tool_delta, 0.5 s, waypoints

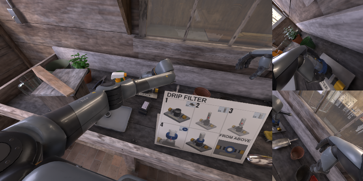R 501 306 405, 0 100 1, -10 -1 100, 55, tips 17 11 124, 27 83 125, 6 83 125, -16 83 121. L 81 543 573, 1 100 0, 85 -1 -53, 50, tips 17 -13 123, 27 -80 124, 6 -80 125, -15 -75 121. Base. Head 16 47. Camera 630, 0 73 68, 100 0 0

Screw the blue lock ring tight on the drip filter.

R500500500500500500501t500500500i500500500m500500500r500500500 L499500500500500550483t501485498i499509499m500508499r500503500 B500500500
